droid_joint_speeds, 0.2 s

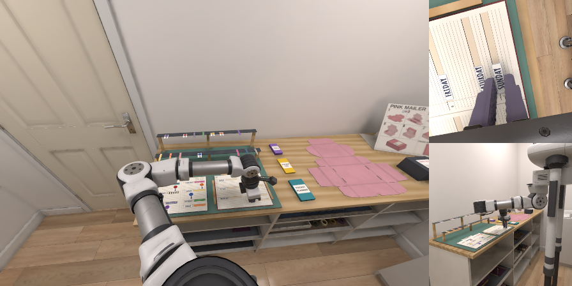R joints -40 86 97 127 97 75 2, 591 -198 879, 0 -21 -98, -100 -1 0, 12. Torso joints 674. Base. Camera 256 -6 1477, 78 -5 -63, -7 -100 0

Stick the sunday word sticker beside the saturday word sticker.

[0.00, -0.05, 0.09, -0.02, 0.09, -0.05, 0.00, 0.90, 0.000, 0.000, 0.000, 0.00]
